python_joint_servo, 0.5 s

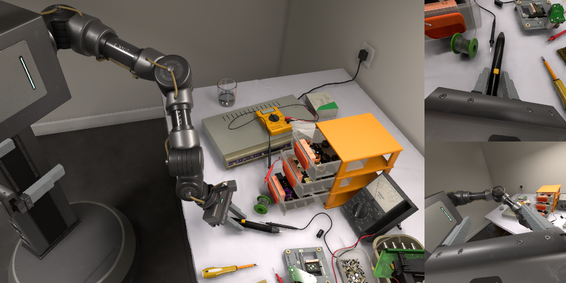R joints 58 44 -23 113 -57 36 -95, 467 -137 1205, -8 99 -7, 99 8 -7, 110. L joints 81 10 -119 66 -52 -39 -19, 719 205 768, 63 27 -73, 29 -95 -10, 28. Torso joints 700. Camera 960 -313 1649, -39 60 -70, 84 54 -1
right.servo_j([1.018, 0.776, -0.396, 1.980, -0.988, 0.636, -1.666])
right.gripper.move(0.110)
left.servo_j([1.421, 0.182, -2.075, 1.146, -0.901, -0.676, -0.327])
left.gripper.move(0.028)
torso.move(0.700)

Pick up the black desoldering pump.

right.servo_j([1.019, 0.775, -0.397, 1.981, -0.989, 0.635, -1.665])
left.servo_j([1.434, 0.241, -2.101, 1.220, -0.783, -0.665, -0.312])
